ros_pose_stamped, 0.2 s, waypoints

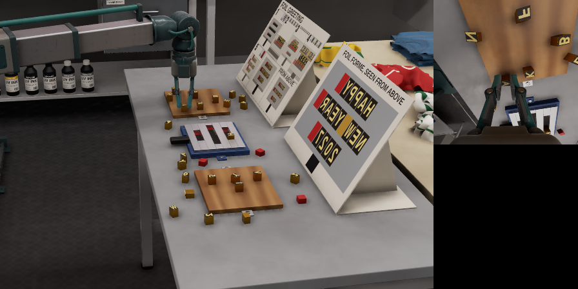R 815 200 41, 0 0 -100, 98 -21 0, 17. Base. Camera 482 -1742 808, 20 89 -42, 98 -21 2
pose: {position: {x: 0.8151, y: 0.1999, z: 0.0409}, orientation: {x: -0.777, y: -0.630, z: -0.002, w: 0.000}}
gripper: {position: 0.0170}
base: {forward: 0.0000, left: 0.0000, turn_left: 0.000}

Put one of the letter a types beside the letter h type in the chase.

pose: {position: {x: 0.8151, y: 0.1999, z: 0.0469}, orientation: {x: -0.777, y: -0.630, z: -0.002, w: 0.000}}
gripper: {position: 0.0072}
base: {forward: 0.0000, left: 0.0001, turn_left: 0.000}
